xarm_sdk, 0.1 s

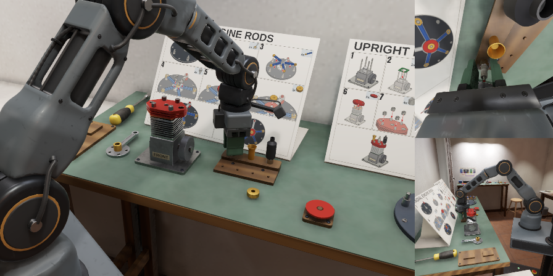R 555 86 39, 1 0 -100, -53 -85 0, 26. Base. Camera -5 -469 488, 57 66 -48, 76 -65 2
arm.set_servo_cartesian([555.4, 85.8, 38.9, -179.9, -0.3, -32.1])
arm.set_gripper_position(234)
base.move(0.0, 0.0, 0.0)

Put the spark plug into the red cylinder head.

arm.set_servo_cartesian([555.5, 85.8, 38.9, -179.8, -0.3, -32.1])
arm.set_gripper_position(188)
